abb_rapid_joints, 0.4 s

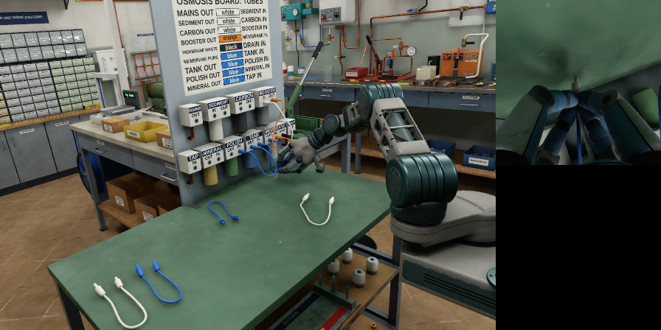R joints -63 105 53 71 -45 20 -48, 707 -59 54, 72 26 -65, 49 48 73, 7, tips 0 -12 158, 10 0 160, 0 14 160, -15 0 160. Torso joints 579. Base. Camera -134 903 538, 69 -64 -34, -70 -71 -8
MoveAbsJ [-63.0,105.0,52.7,71.3,-45.5,19.5,-48.2], vmax, fine, tool0;
g_MoveTo 6.9;
Set_thumb [0.0,-12.2,158.0];
Set_index [9.7,0.0,160.1];
Set_middle [0.0,13.7,160.4];
Set_ring [-15.0,0.0,159.8];
Set_torso [579.3];
Set_base [0.0,0.0,0.0];

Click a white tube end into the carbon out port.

MoveAbsJ [-66.7,108.7,48.4,72.5,-46.3,21.7,-45.8], vmax, fine, tool0;
g_MoveTo 0.0;
Set_thumb [0.0,-0.3,151.9];
Set_index [-8.8,0.0,148.7];
Set_middle [0.0,-7.6,148.9];
Set_ring [3.5,0.0,149.3];
Set_torso [578.2];
Set_base [0.1,0.0,0.0];
